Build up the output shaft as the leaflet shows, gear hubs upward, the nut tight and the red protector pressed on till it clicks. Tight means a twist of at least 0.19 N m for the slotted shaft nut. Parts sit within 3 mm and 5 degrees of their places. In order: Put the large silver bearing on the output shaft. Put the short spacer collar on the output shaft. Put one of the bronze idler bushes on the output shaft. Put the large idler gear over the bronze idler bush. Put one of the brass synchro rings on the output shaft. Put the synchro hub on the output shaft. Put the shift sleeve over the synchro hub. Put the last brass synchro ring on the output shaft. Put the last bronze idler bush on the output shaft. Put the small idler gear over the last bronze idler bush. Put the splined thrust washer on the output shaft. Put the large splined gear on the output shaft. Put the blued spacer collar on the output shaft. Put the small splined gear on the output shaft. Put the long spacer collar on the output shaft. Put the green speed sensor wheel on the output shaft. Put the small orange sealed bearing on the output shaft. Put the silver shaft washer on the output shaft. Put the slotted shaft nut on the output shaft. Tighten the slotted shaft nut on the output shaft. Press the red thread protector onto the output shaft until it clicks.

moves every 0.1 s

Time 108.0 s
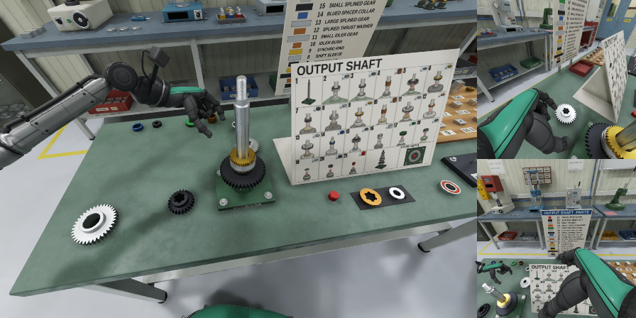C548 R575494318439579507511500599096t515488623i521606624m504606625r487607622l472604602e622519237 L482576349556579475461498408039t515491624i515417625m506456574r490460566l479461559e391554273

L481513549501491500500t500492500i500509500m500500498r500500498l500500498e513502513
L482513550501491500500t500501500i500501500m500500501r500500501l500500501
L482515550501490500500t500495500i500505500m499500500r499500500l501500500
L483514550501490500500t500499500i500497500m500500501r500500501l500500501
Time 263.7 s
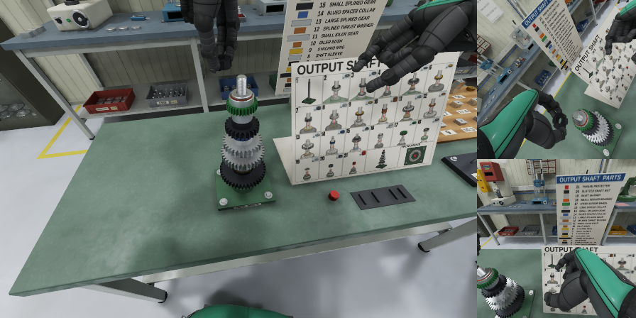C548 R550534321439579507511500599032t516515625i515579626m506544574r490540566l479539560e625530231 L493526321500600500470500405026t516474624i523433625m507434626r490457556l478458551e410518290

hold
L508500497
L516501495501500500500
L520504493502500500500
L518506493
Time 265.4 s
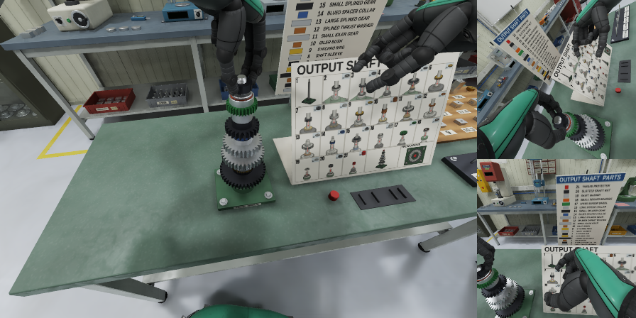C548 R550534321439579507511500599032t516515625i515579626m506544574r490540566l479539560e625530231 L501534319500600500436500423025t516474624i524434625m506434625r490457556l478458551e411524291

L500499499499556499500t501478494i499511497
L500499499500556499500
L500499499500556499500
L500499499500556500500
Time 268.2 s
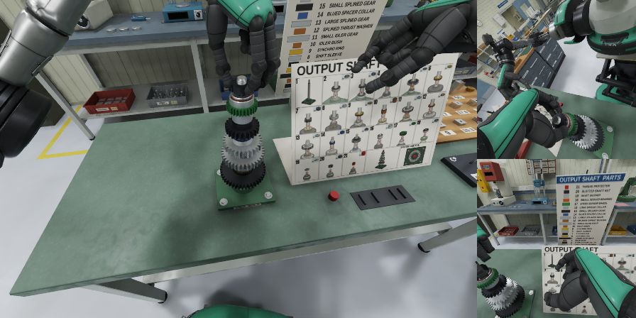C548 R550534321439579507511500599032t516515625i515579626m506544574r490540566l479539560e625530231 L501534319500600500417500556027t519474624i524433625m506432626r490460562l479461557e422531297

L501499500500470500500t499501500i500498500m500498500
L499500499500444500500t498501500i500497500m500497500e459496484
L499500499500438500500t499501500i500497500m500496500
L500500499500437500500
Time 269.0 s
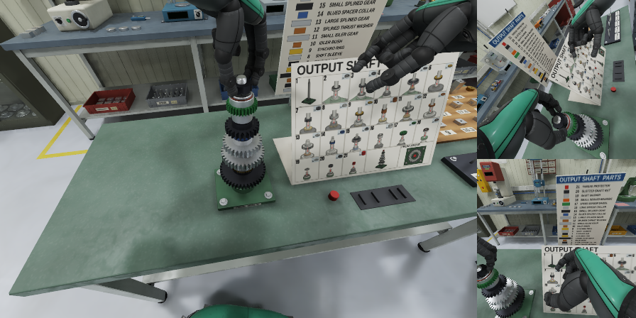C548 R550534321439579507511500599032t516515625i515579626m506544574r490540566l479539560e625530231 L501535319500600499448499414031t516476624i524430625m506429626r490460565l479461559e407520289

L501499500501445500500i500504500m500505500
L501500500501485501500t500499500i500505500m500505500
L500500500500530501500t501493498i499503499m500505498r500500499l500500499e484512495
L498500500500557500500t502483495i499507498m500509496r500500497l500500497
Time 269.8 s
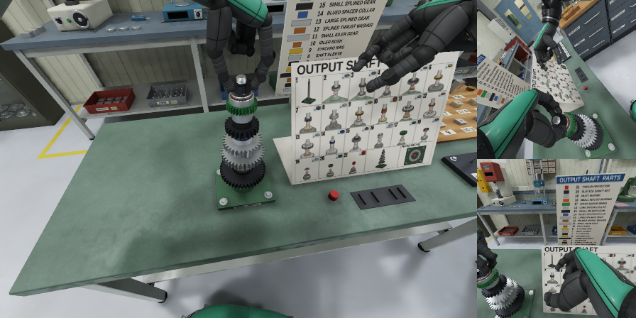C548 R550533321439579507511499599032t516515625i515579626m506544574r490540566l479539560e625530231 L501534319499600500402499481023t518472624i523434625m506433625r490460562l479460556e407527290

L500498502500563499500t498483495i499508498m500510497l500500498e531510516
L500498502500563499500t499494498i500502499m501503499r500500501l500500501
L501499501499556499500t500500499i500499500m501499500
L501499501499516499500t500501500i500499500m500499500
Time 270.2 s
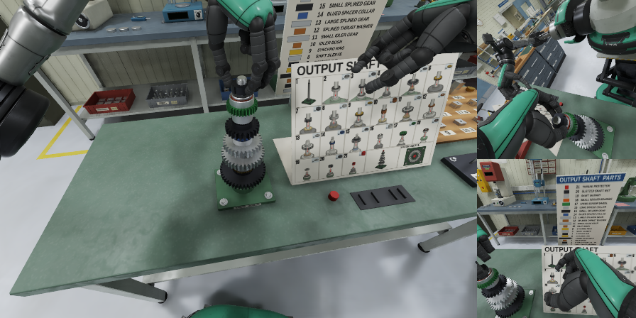C548 R550534321439579507511500599032t516515625i515579626m506544574r490540566l479539560e625530231 L501535319500600500417500555027t519474624i524433625m507432625r490460562l479460556e422530297

L501499500500470500500t499501500i500498500m500498500e476498491
L499499499500444501500t498501500i500497500m500497500
L499499498500438500500i499498500m500497500
L500499499500438500500i499498500
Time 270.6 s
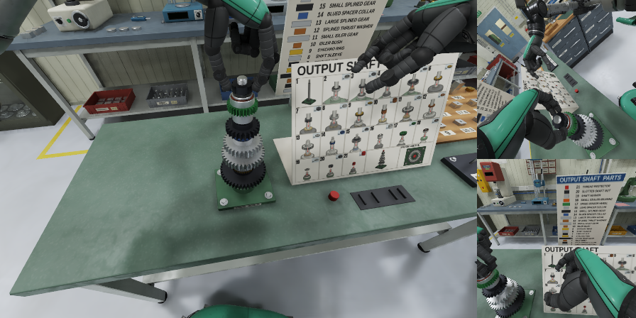C548 R550534321439579507511500599032t516515625i515579626m506544574r490540566l479539560e626530231 L501534319500600499401499484031t518476624i523430625m506428625r490460562l479460556e411528292

L501500499501438500500t500501500i500499500r500500501e482479487
L501500499501438500500t499502500r500500502l500500501
L501499499500437500500t497499500i501502500m500503500r500500504l500501504
L501499500500437500500t497497500i500504500m500505500l500501503
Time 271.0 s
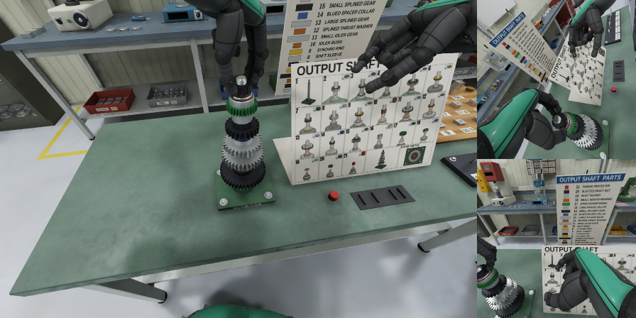C548 R550534321439579507511500599032t516515625i515579626m506544574r490540566l479539560e626530231 L501534319500600499449499414031t516476624i524430625m506430625r491460565l479461559e407520289

L501499500501441500500i500504500m500505500e530470508
L501499500501462501500t500497500i500505500m500501499
L500499500501484501500t501496499i500502499m500504498
Lt502486497i499505499m499508497r500500497l500499498
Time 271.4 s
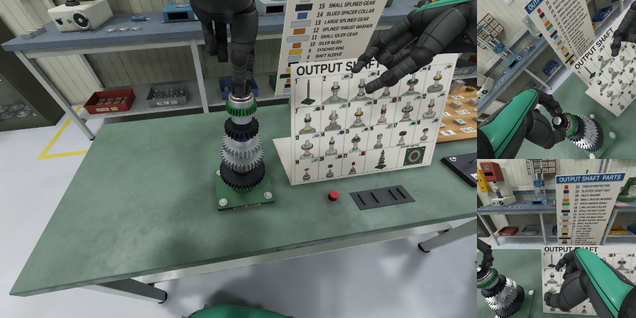C548 R550534321439579507511500599032t516515625i515579626m506544574r490540566l479539560e625530231 L501534319501600501491501400028t514475624i524433625m506432625r490460566l479461559e415512291

Lt503482495i499507498m499509497l501500497
Lr500500497l501500497
L500500500499513500500t502483495i499509498m500508498r500500497l501500498
L500500500499535500500l500500498
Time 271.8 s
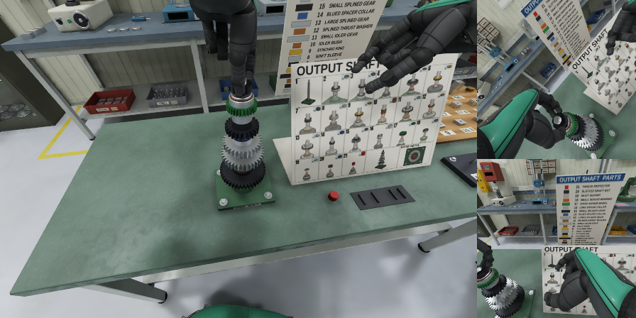C548 R550534321439579507511500599032t516515625i515579626m506544574r490540566l479539560e625530231 L501535319500600500480500402025t515473624i524433625m506434625r491460562l479461556e414513291

L500500499500553500500r500500497l500500498
L500500499500560500500r499500497l500500498e476526493
L500500499500561500500t502481494i498510497m500509497l500499498
L500499499500561499500t502478493i498512496m500510496r500499497l500499498
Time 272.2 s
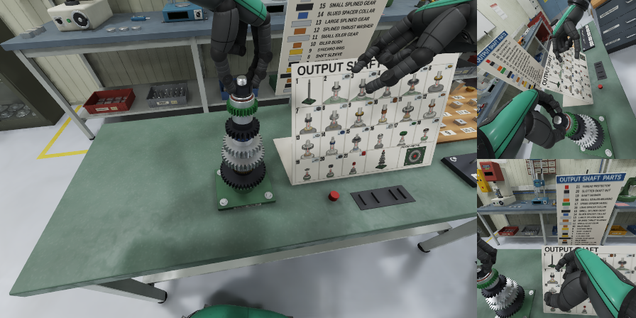C548 R550534321439579507511500599032t516515625i515579626m506544574r490540566l479539560e625530231 L501534319499600500414499449025t515473624i524433625m506434625r490460559l479460553e406522288

L500499500500561499500t502476492i498513496m500511496l500499498
L500499500500562499500
L500499499500562500500t501488497i499506499m500506499
L500499499500561500500t500501500i499500500m500499500r500501501l500500501e541502517
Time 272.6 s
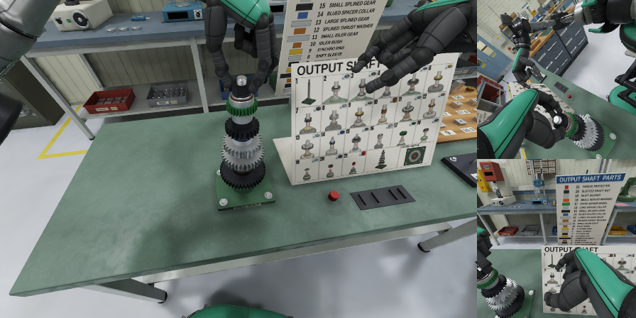C548 R550534321439579507511500599032t516515625i515579626m506544574r490540566l479539560e625530231 L501534319500600500405500531025t515473624i524432625m505433625r491459557l479459552e415530294

L500499499500535500500i500499500
L500500499500490500500t500501500i500498500m500498500
L499500499501453501500t500501500i500498500m500498500
L499500499501439500500t500501500i500497500m500497500e459492481
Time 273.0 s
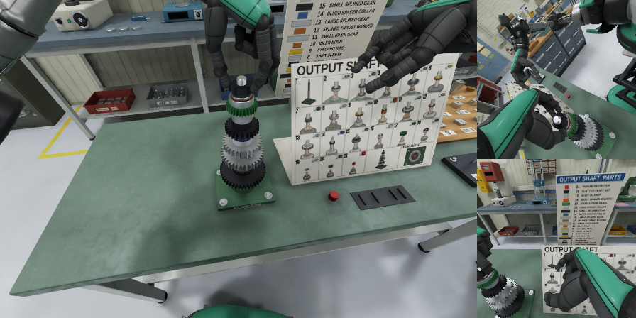C548 R550534321439579507511500599032t516515625i515579626m506544574r490540566l479539560e625530231 L501535319499600500401499512031t515476624i524430625m505431625r491460558l478459553e415529294

L500499499501437500500t501501500
L501500499500437500500
L501500500500437499500t500501500
L501499500501437499500m500499500r500500502l501501502
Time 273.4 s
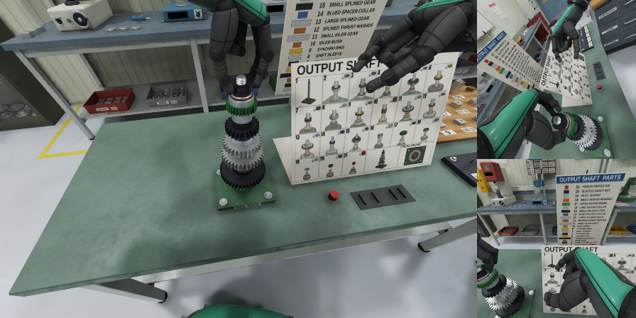C548 R550534321439579507511500599032t516515625i515579626m506544574r490540566l479539560e625530231 L501535319500600499427499432033t515477624i524428625m505429625r491460558l478460553e406522288

L500499500501437500500t500495500i500505500m501505500r499500508l501501507e517470503
L501499500501437501500t500495500m501505500
L501499500501463500500i500505500m501505500
L501499500501509500500t501496499i500502499m500502499l500500501
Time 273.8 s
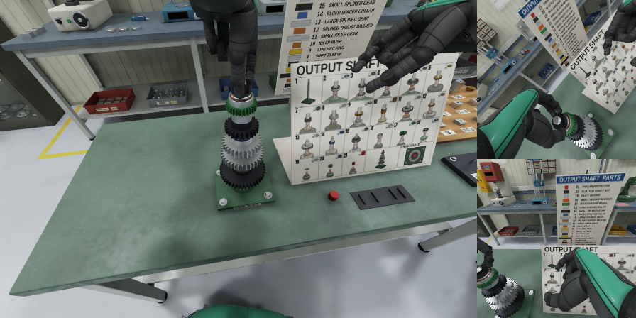C548 R550534321439579507511500599032t516515625i515579626m506544574r490540566l479539560e625530231 L501534319501600499481499402028t515475625i524433626m506432626r490460566l479461559e414512290

L499500500501546500500t502486496i499505498m500507497r500499498l500500498e474520492
L498500500501560500500t502477493i499508497m499511495r500500497
L498499500501563500500t501475491i499510497m499512495l501500497
L499499501500563499500t500477492r500500497
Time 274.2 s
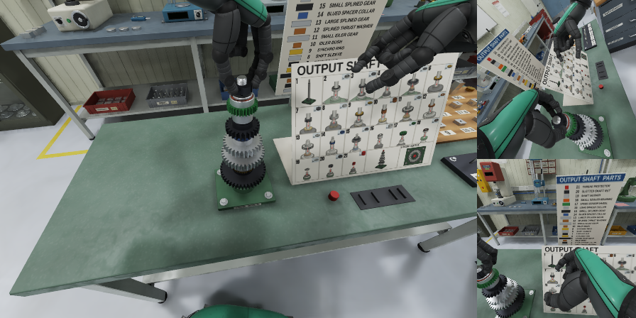C548 R550534321439579507511500599032t516515625i515579626m506544574r490540566l479539560e625530231 L501535319499600500415499447024t517472624i524433625m506432625r490460563l479461557e406522288

L500499501500563499500t499477492i498511497m500513495r500500497l501500498
L500499501500563499500l500500498e524515515
L500499501500563499500t499488497i499505499m500507498r500500499l500500499
L501498502500563499500t501500500i501500500m499500500r500500502l500500501
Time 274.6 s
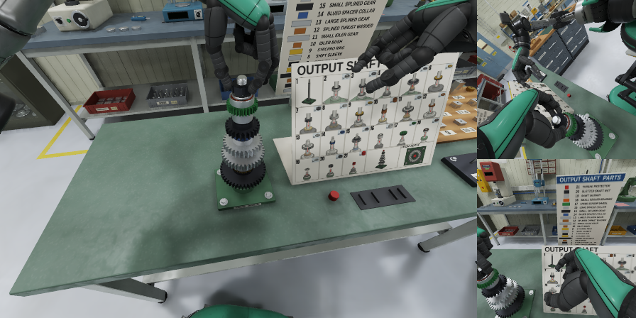C548 R550534321439579507511500599032t516515625i515579626m506544574r490540566l479539560e625530231 L500535319499600500405499530025t517473624i524433625m506432625r490460561l479461555e414529293

L501499501500537499500t500501500i501499500m500499500r500500502
L501499500500491500500t499501500i500499500m500498500e493497497
L500500499500454501500t498500499i500498500m500497500
L499499499500439500500t499501500i500497500m500497500
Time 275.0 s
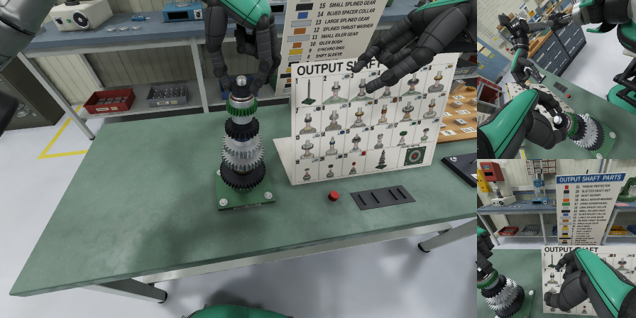C548 R550534321439579507511500599032t516515625i515579626m506544574r490540566l479539560e625530231 L501535319499600500401499512030t517475624i524431625m505430625r490460563l479461556e415528294

L500500499500437499500t500501500e467485481
L501500499500437500500
L501500499500438500500t499501500r500500501l500500501
L501499499500438500500i499499500r500500502l500500502
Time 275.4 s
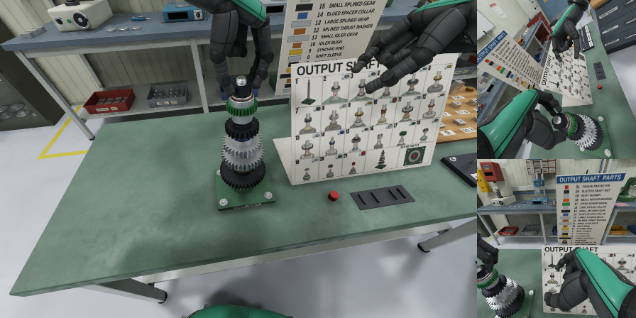C548 R550534321439579507511500599032t516515625i515579626m506544574r490540566l479539560e625530231 L501535319500600499427499432033t517477624i525429625m505428625r490460563l479461557e405521288

L501499500501438500500t498496500i499503500m501505500r500499503l500500503
L501499500501437500500t498496500e531468508
L500499500501463501500t499496500m501505500
L500499500501509501500t500502500i500503501m500500499
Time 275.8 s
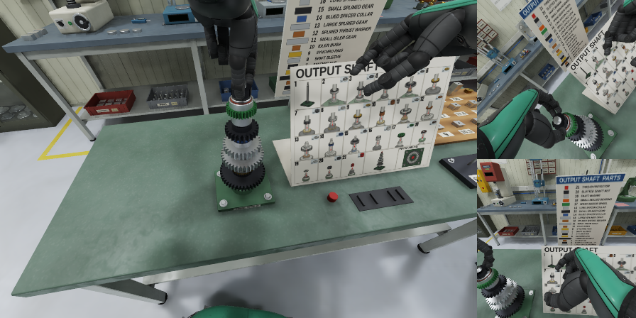C548 R550535322439579507511500599032t516515625i515579626m506544574r490540566l479539560e625530231 L501536320500600500481500402028t515475624i524432625m507431626r490459566l478461559e413512290

L499501500500546501500t500502500i500503500m500500499
L498500500500561500500t500491498m500506498r500500499
L498499500500563500500t501480495i499506498m499511497r500500497l500500497
L500499499500563499500t502474492i498512496m499513496l501500497
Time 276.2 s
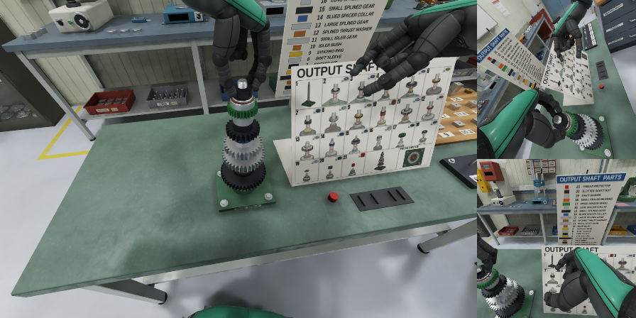C548 R550535322439579507511500599032t516515625i515579626m506544574r490540566l479539560e626530231 L501536319499600499416499446025t515473624i524432625m506433625r490459564l478461558e406522288

L501499499500563499500i498513496r500500497e509519509
L501499500500563499500i498514496m500513495r500500497l501499498
L500499500500563499500t501488497i499507498m500506498r500500499l500500499
L500498499500563499500t501500500i500499500m500499500r500500501l500500501
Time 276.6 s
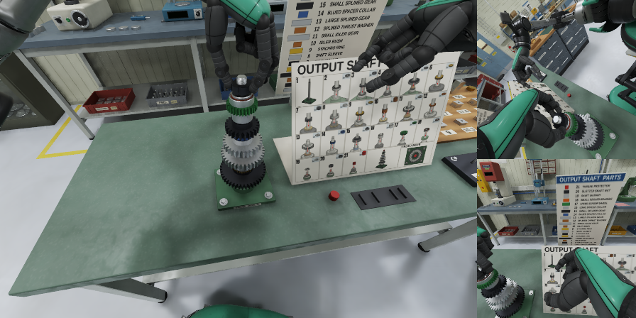C548 R550534321439579507511500599032t516515625i515579626m506544574r490540566l479539560e625530231 L501534319500600500405500530025t515473624i523432625m505433625r490460561l479460555e414528293

L500499499500537499500t500501500r500500502
L501499499500490500500t500501500i500498500m500498500l500500501e493497497
L499500499500453501500t499500499i500497500m500497500
L498500498500439500500t500501499i500497500m500497500
